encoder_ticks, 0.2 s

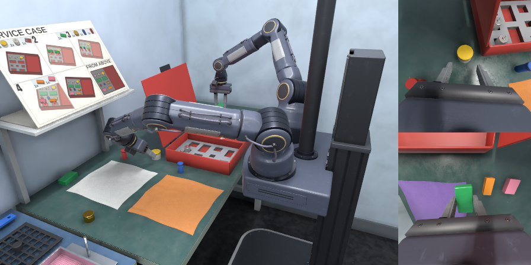R joints 41 35 25 89 -40 58 -94, 474 -412 111, 0 0 -100, 100 9 0, 39. L joints 21 71 30 56 -10 67 -103, 600 117 48, -13 -64 -76, -98 20 0, 58. Torso joints 486. Base. Camera -101 1014 657, 41 -81 -42, -90 -44 -3
2510,2448,2330,3059,1598,2703,973,39,2286,2852,2386,2689,1934,2807,874,58,486,0,0,2048

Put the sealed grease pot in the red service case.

2510,2448,2330,3059,1598,2704,973,37,2253,2855,2362,2686,1904,2793,886,58,486,0,0,2048
